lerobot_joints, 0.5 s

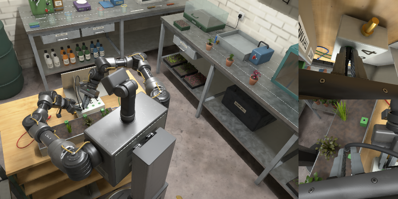R joints 88 34 -85 104 -58 19 65, 496 -66 190, -12 63 -77, 98 19 1, 12. L joints 77 4 -86 55 -57 20 43, 596 -84 73, -11 -66 -74, 99 -16 1, 12. Torso joints 798. Base. Camera -425 475 1257, 44 -57 -69, -75 -66 7
{"right_j1.pos": 88.0, "right_j2.pos": 34.2, "right_j3.pos": -84.8, "right_j4.pos": 104.4, "right_j5.pos": -58.5, "right_j6.pos": 18.6, "right_j7.pos": 64.9, "right_grip.pos": 11, "left_j1.pos": 77.0, "left_j2.pos": 3.5, "left_j3.pos": -86.4, "left_j4.pos": 55.1, "left_j5.pos": -56.8, "left_j6.pos": 19.5, "left_j7.pos": 42.9, "left_grip.pos": 11, "t1.pos": 798.4, "forward.pos": 0.0, "left.pos": 0.0, "turn_left.pos": 0.0}

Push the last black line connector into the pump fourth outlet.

{"right_j1.pos": 88.0, "right_j2.pos": 34.2, "right_j3.pos": -84.8, "right_j4.pos": 104.6, "right_j5.pos": -58.5, "right_j6.pos": 18.6, "right_j7.pos": 65.1, "right_grip.pos": 0, "left_j1.pos": 77.4, "left_j2.pos": 3.9, "left_j3.pos": -86.0, "left_j4.pos": 56.4, "left_j5.pos": -57.5, "left_j6.pos": 18.6, "left_j7.pos": 43.9, "left_grip.pos": 0, "t1.pos": 798.0, "forward.pos": 0.0, "left.pos": 0.0, "turn_left.pos": 0.0}
